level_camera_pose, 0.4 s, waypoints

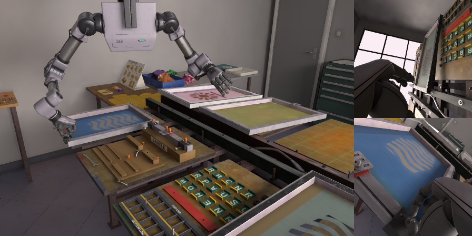R -584 630 1349, 0 100 0, 69 0 72, 1, tips 15 35 108, 22 58 110, 5 44 74, -11 40 66, -27 37 59. L 235 386 1335, 62 74 -28, 13 26 96, 96, tips 15 12 123, 26 -105 124, 5 -106 125, -16 -106 122, -40 -102 103. Base. Camera 668, 0 36 93, 100 0 0
R354658587500600500569500572001t500500500i500500500m500500500r500500500l500500500 L559596584562574472513526596096t500500500i500500500m500500500r500500500l500500500 B500500500

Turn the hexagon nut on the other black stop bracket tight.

R354658587500600500593500537000t501503499i500495499m500501499
